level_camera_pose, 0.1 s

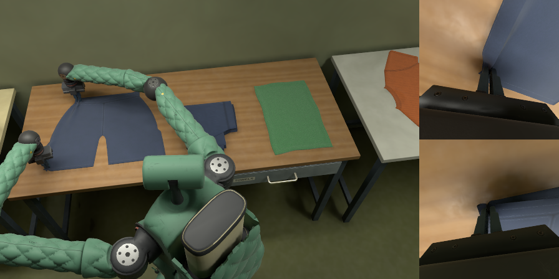R -757 1510 1435, -1 100 0, 99 1 14, 6. L -819 1511 993, 0 100 0, 95 0 31, 5. Base. Camera 1656, -1 80 60, 100 2 0
R311878609499600500599501514006 L295878498500600500595500531005 B500500500

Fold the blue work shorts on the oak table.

R312876609499600500599501513006 L297875498498600499595502530006
